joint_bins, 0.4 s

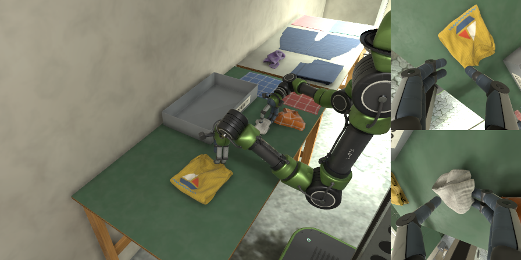R joints 26 14 68 69 -99 79, 540 -258 46, 12 49 -86, -21 -84 -51, 55, tips 0 -37 145, 12 36 147, -12 35 147. L joints 14 1 125 35 -91 131, 504 251 222, 17 0 -99, 70 -71 12, 35, tips 0 27 146, 12 -26 146, -12 -25 147. Torso joints 698. Base. Camera 53 947 1004, 49 -61 -62, -80 -59 -4

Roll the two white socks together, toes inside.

106 121 168 84 132 157 111 128 128 128 128 128 128 128 128 128 128 128 128 128 128 128 70 128 128 128 128 128 128 128 128 128 128 128 128 128
